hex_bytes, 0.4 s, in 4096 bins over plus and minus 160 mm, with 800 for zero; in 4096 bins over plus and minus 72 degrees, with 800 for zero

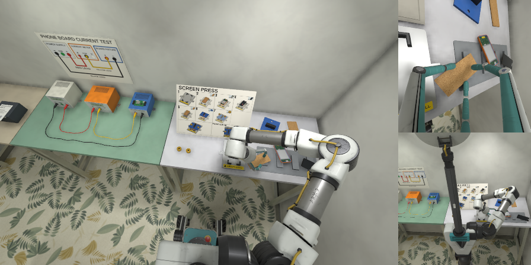R 328 964 386, 61 77 17, 64 -36 -67, 49, tips 0 -33 199, 22 13 198, -28 21 200. Base. Camera 996, 0 87 50, 100 0 0

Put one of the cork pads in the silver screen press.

89385E72D800800800CDD800800800800800800800800800800800800
